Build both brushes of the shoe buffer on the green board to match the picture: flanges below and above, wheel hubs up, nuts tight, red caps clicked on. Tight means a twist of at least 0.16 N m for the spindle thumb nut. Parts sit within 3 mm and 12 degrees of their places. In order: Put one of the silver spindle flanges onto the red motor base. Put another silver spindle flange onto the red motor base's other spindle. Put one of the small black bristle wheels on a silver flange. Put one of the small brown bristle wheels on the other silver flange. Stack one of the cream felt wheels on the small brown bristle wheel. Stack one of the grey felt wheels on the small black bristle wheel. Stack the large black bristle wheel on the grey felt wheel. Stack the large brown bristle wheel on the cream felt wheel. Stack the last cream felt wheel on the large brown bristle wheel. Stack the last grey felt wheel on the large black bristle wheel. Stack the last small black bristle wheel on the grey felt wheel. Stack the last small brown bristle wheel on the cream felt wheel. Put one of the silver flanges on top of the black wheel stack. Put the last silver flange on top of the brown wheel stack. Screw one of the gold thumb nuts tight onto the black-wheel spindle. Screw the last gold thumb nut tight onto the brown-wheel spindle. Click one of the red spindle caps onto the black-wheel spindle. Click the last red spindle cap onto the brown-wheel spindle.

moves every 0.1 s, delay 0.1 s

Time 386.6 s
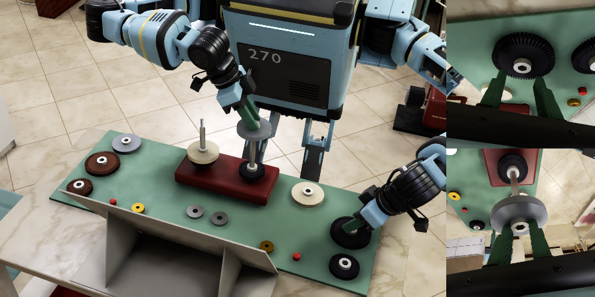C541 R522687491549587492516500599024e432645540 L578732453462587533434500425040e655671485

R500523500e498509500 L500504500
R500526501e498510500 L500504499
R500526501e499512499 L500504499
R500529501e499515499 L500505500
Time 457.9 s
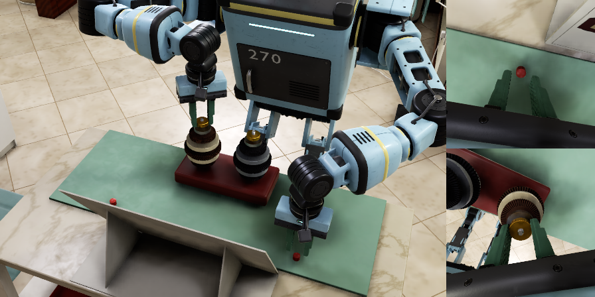C541 R490695503500600500401500484029e427644546 L545734434500600500407500537028e613667470

R499501500500554500500
R499501500500554500500e501491502
R499501501500554500500
R499501501500554501500
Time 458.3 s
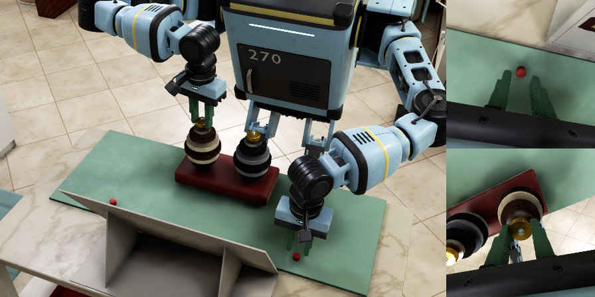C541 R490695503500600500421500561029e427641547 L545734434500600500407500537028e613667470

R499501501500554501500e502492501
R499501501500554501500
R499501502500554501500
R499501502500554501500e502489502
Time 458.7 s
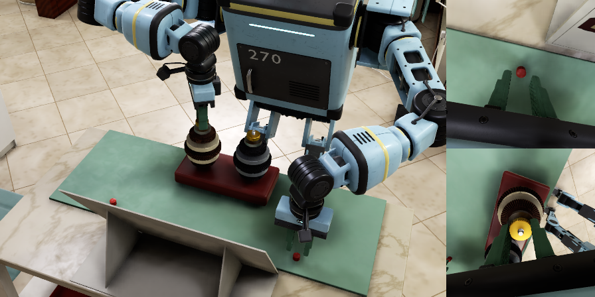C541 R490695503500600500491500600029e427638548 L545734434500600500407500537028e613667470

R499501502500554501500
R499501502500554501500
R499501502500554501500e504490501
R499501502500554501500
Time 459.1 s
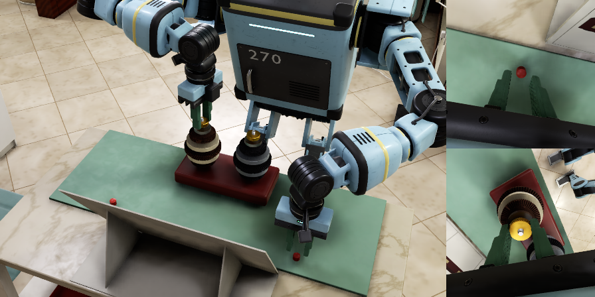C541 R490695503501600500567500574029e428634549 L545734434500600500407500537028e613667470

R500501502500554501500
R500501502500554501500e504488502
R500501502500554501500
R500501502501554501500
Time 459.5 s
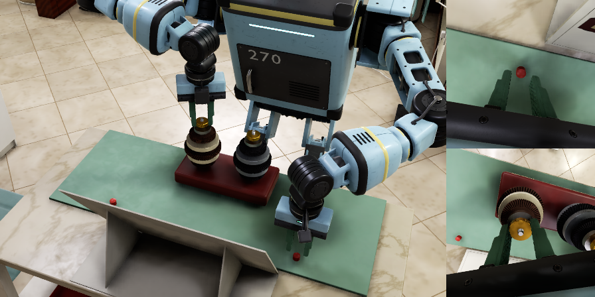C541 R490695503501600500600499501029e429630550 L545734434500600500407500537028e613667470

R500501502501554501500e505487502
R500501502500554501500
R500501501501554501500
R500501501501554500500e508487501
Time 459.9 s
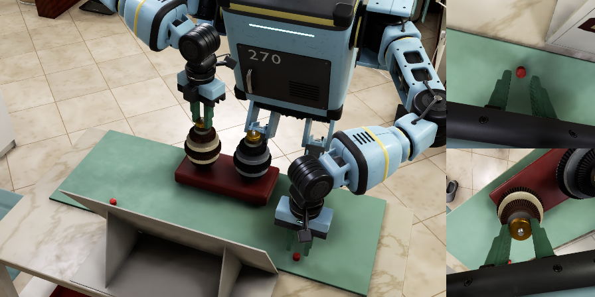C541 R490695503501600499568499427029e431625551 L545734434500600500407500537028e613667470

R500501501500554500500
R500501501500550501500
R500501501501531500500
R500501501500511500500
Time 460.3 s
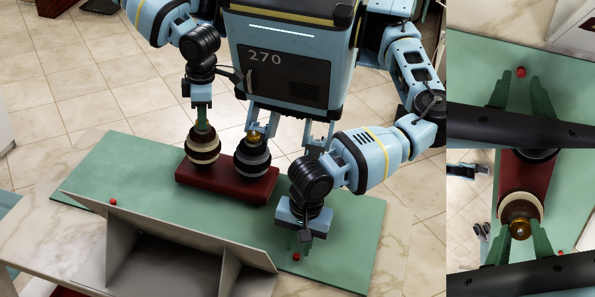C541 R490695503500600499495499400029e434619551 L545734434500600500407500537028e613667470

hold
hold
R500500500500500500500
hold
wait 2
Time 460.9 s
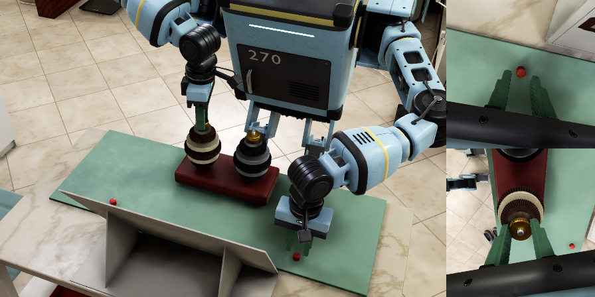C541 R490695503500600499485499401029e435619552 L545734434500600500407500537028e613667470

R500500500500500500512
hold
hold
hold
R500500500500498500500
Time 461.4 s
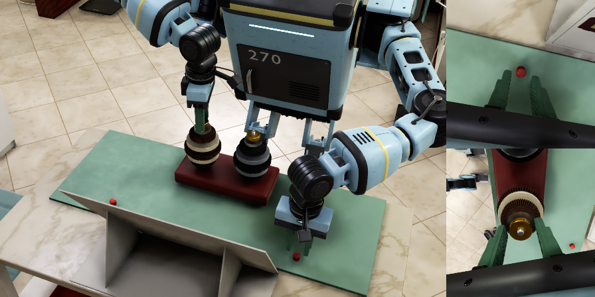C541 R490695503500600499485500401041e435619552 L545734434500600500407500537028e613667470

R500500500500481500500
R499500500501461500500
R499500500501451500500
R500501500500449500500
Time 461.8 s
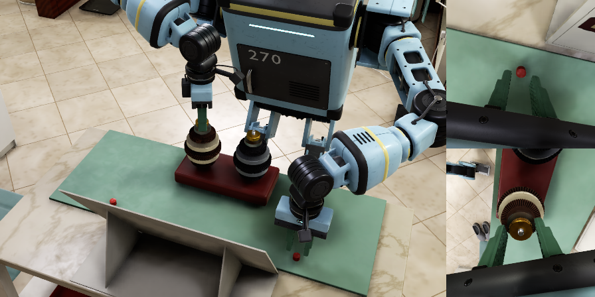C541 R490695503500600500515500401041e433621551 L545734434500600500407500537028e613667470

R500501500500449500500e496511497
R500500500500449500500
R500500500500449500500
R500500500500449500500e497509498
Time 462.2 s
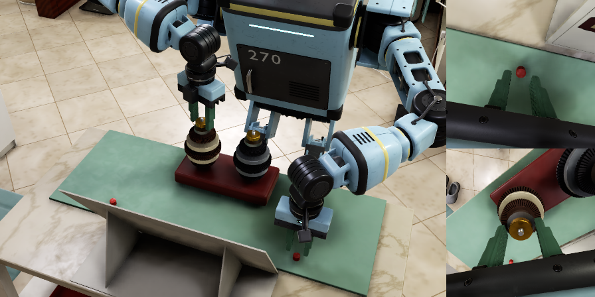C541 R490695503500600500580500440041e431627550 L545734434500600500407500537028e613667470

R500500500501449499500
R500500500501449500500
R500500500500448500500e497507499
R500500500500448500500
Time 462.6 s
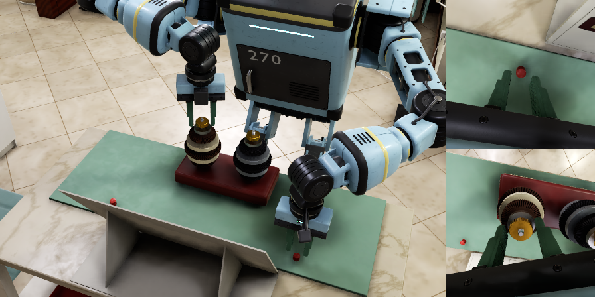C541 R490695503500600500599500514041e429631549 L545734434500600500407500537028e613667469

R501500500500449499500
R500502500501449499500
R500500500500449500500e499507498
R500500500500449500500
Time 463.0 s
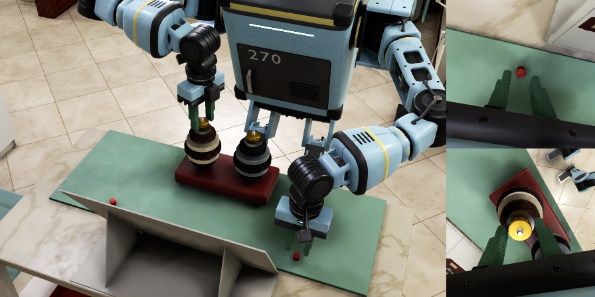C541 R490696503500600500560499580041e428636548 L545734434500600500407500537028e613667470

R500500500500448500500
R500500500500448500500
R500500500500449500500e499505499 L500500500
R500500500501449500500
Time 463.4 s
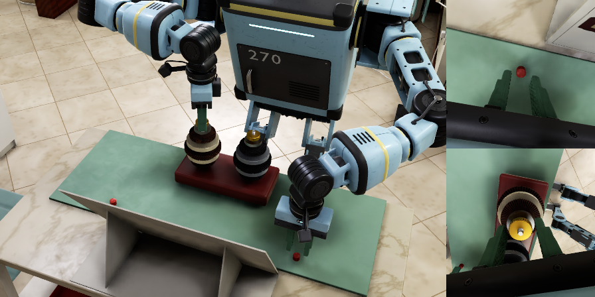C541 R490695503500600500486500599041e427639547 L545734434500600500407500537028e613667470

R500500500501449500500
R500500500500448500500
R500500500500448500500e499506499
R500500500501450500500
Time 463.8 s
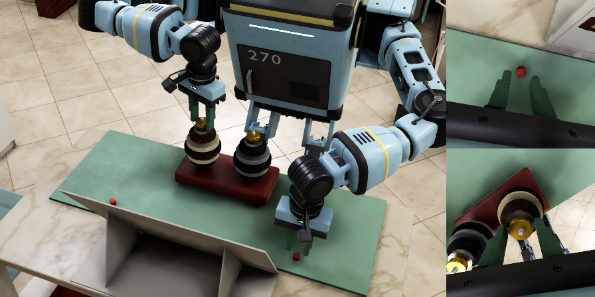C541 R490695503500600500420500560041e427643547 L545734434500600500407500537028e613667470

R501500500501467500500
R501501500500487500500
R500500500
R499500500500500500481
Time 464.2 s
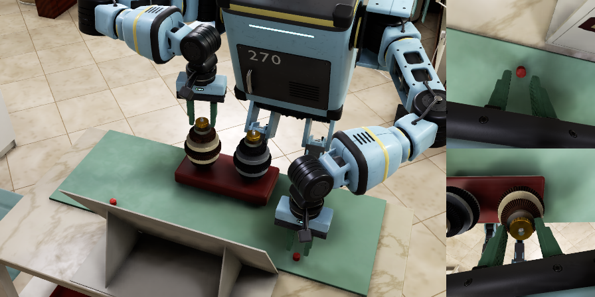C541 R490696503500600500401500514041e427644546 L545734434500600500407500537028e613667469

hold
hold
hold
hold
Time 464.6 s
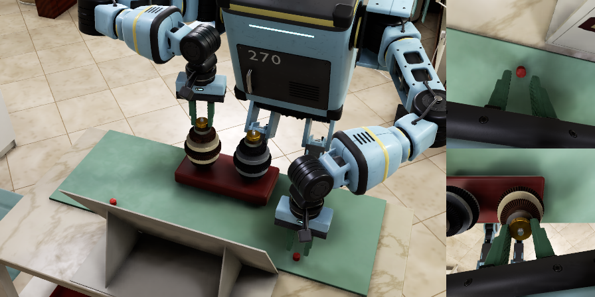C541 R490695503500600500401500514029e427644546 L545734434500600500407500537028e613667469

hold
R501500500500522500490e500496501
R501500500500544500500
R501500500500551500500e501490502
R500500500500552500500
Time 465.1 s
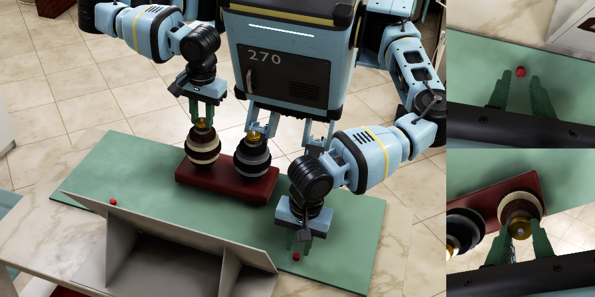C541 R490696503500600500416500554029e427643546 L545734434500600500407500537028e613667470

R500500500499552500500
R500500500499551500500
R500500500500551500500e502492501
R500500500500552500500
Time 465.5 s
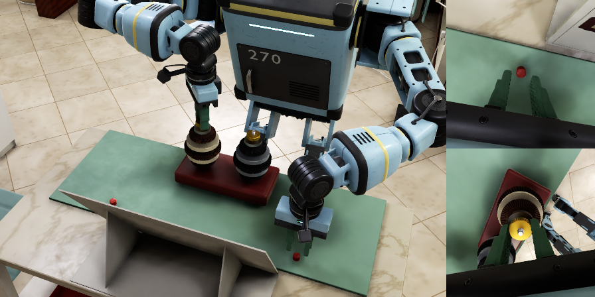C541 R490696503500600500478500598029e427640547 L545734434500600500407500537028e613667470

R500500500500552501500e502491501
R500500500500551501500
R500500500499551501500e502491501
R500500500500551500500
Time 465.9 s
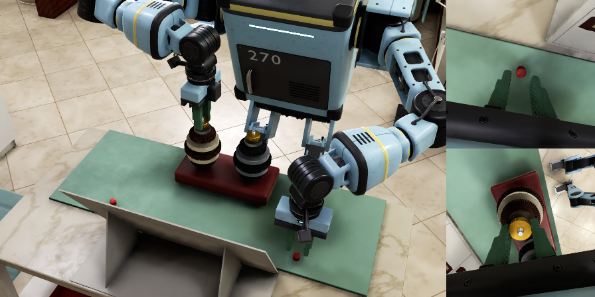C541 R490696503500600500554500584029e428636548 L545734434500600500407500537028e613667469

R500500500500552500500e503488503
R500500500499552501500
R500500500500551501500
R500500501500551501500
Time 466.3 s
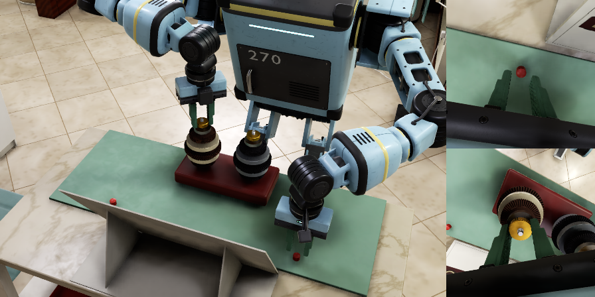C541 R490696503501600500598499521029e429632549 L545734434500600500407500537028e613667470

R500500501500551501500e503488503
R500500500500551501500
R500500500500552501500
R500500500500552501500e507487501
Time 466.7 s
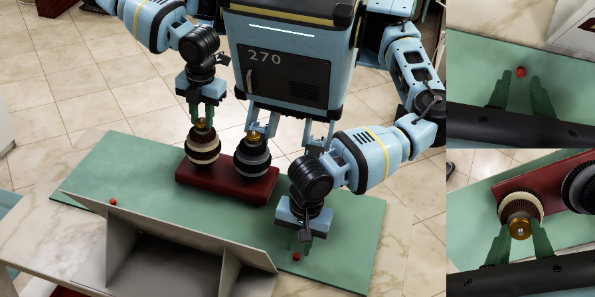C541 R490696503501600500584499446029e430628550 L545734434500600500407500537028e613667470

R500500500500551501500
R500500500500551501500
R500500500500551501500
R500500500500548501512e508486502
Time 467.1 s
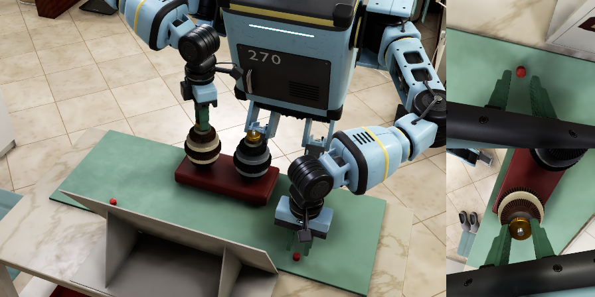C541 R490696503501600500522500402029e432623551 L545734434500600500407500537028e613667470

R500500500500530501500
R500500500500510501500
hold
R499500500500496500500
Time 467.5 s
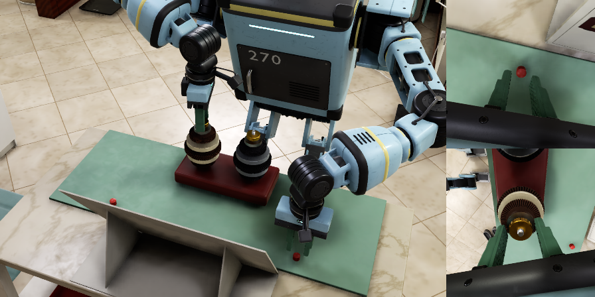C541 R490696503500600500485500401041e434619551 L545734434500600500407500537028e613667469

R500500500500478500500
R500500500500459500500
R500500500501450500500
R500500500501449500500
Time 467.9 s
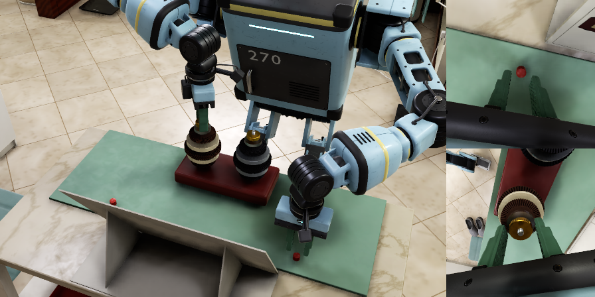C541 R490696503500600500527500404041e433622551 L545734434500600500407500537028e613667469

R500500500500449500500e496509498
R500501500500449499500
R500500500500448499500
R500501500500448500500
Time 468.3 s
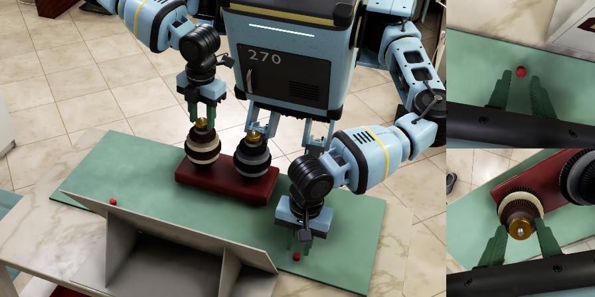C541 R490696503501600500587500451041e431627550 L545734434500600500407500537028e613667470

R501500500500449500500e497509498
R500500500501449500500
R500500500500449500500
R500500500500449500500e498506499
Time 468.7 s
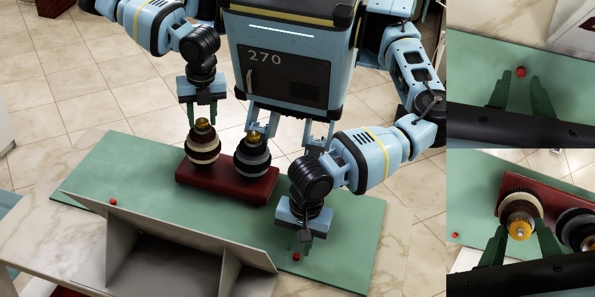C541 R490696503500600500596500527041e429632549 L545734434500600500407500537028e613667469

R500500500500448500500
R500500500500448500500
R500500500501449500500
R500500500501449500500e499507498
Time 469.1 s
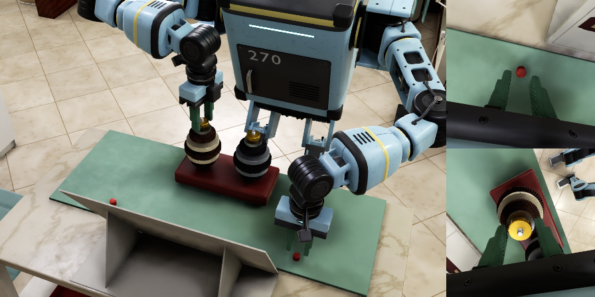C541 R490696503500600500549500587041e428636548 L545734434500600500407500537028e613667469

R500501500500449499500
R500500500500449499500
R500501500501449500500e499507498
R500500500500448500500
